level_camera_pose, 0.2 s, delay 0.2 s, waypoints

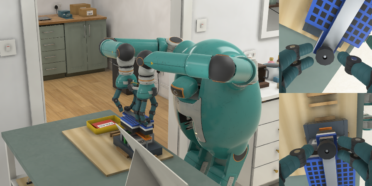R -55 625 1647, 1 100 1, 89 -1 45, 35, tips 0 -27 145, 12 26 147, -12 25 146. L 26 623 1514, 2 100 0, 58 -1 81, 35, tips 0 26 145, 12 -26 146, -12 -25 146. Base. Camera 797, 0 32 95, 100 0 0
R486656662501600501589499545035t500500500i500500500m500500500 L507656628502600500558499581035t500500500i500500500m500500500 B500500500

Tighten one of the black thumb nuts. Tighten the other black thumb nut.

R487656661501600501518499598025t500505500i500496500m500496500 L506656629502600500469500595029t500499500i500502500m500502500
